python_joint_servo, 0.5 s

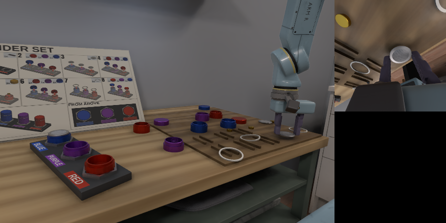R joints 18 34 -8 130 10 21 -10, 412 -159 30, 0 1 -100, -57 -82 0, 43. Torso joints 504. Base. Camera 73 430 206, 83 -51 -21, -52 -85 2
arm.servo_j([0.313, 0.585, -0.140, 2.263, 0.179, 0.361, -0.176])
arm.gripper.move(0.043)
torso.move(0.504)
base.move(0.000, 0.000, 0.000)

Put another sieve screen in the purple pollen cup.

arm.servo_j([-0.027, 0.514, -0.222, 2.267, 0.171, 0.446, 0.075])
arm.gripper.move(0.040)
